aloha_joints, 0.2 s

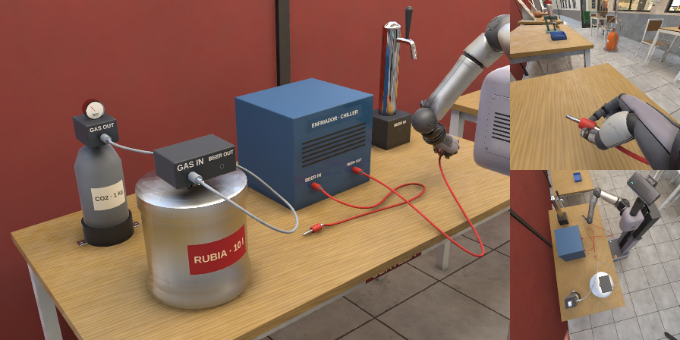R joints 111 38 25 105 71 76 47, 452 -339 75, 56 -40 -73, -74 -64 -21, 5, tips 13 27 104, 13 51 105, 6 38 53, -8 36 46. Torso joints 763. Base. Camera -477 1069 749, 73 -55 -41, -62 -79 -4
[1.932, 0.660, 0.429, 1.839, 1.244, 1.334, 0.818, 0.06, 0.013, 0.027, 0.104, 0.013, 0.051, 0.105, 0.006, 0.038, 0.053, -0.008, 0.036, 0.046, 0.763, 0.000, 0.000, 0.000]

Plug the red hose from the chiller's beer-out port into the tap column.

[1.936, 0.657, 0.430, 1.850, 1.245, 1.342, 0.827, 0.00, 0.017, 0.052, 0.093, 0.018, 0.026, 0.093, 0.006, 0.038, 0.053, -0.008, 0.035, 0.047, 0.763, 0.019, -0.022, -0.002]
